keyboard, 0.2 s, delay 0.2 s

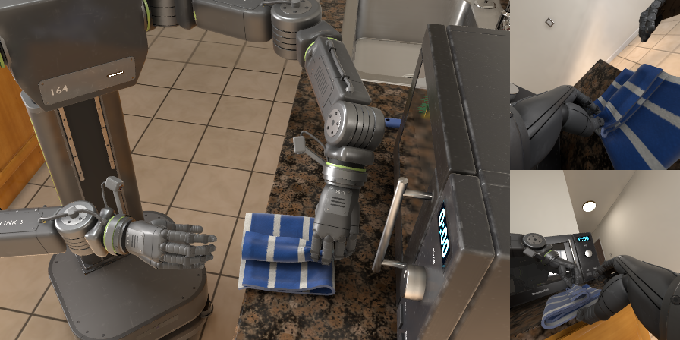R -73 588 498, 93 27 25, 36 -51 -78, 60, tips 13 3 105, 18 75 105, 3 76 105, -10 76 102, -23 76 91. L 115 598 478, 0 100 0, 26 0 97, 0, tips 15 -36 103, 18 -50 107, 3 -47 106, -11 -40 103, -24 -42 92. Camera 1545, 1 67 74, 100 -2 0

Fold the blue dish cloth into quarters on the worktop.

L> r1 s2 i4 q1 l1 little 1 1 0
